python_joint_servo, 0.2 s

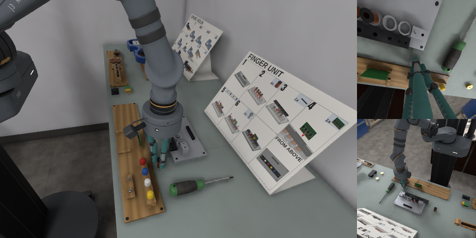R joints 49 -38 45 113 -7 26 -78, 502 -185 28, -1 0 -100, 87 -49 0, 20. Torso joints 820. Base. Camera 405 -547 493, 29 73 -62, 95 -30 8
arm.servo_j([0.852, -0.659, 0.780, 1.976, -0.118, 0.452, -1.362])
arm.gripper.move(0.020)
torso.move(0.820)
base.move(0.000, 0.000, 0.000)

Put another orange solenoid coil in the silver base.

arm.servo_j([0.843, -0.654, 0.744, 1.979, -0.128, 0.490, -1.342])
arm.gripper.move(0.010)
